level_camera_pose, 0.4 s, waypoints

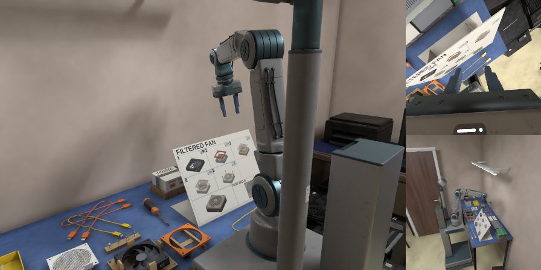R 108 234 1117, 17 98 2, 97 -17 17, 44. Base. Camera 612, -1 28 96, 100 3 0
R527558529517598502597483517044 B500500500

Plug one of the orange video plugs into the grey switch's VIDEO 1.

R519566532531594488588466467044
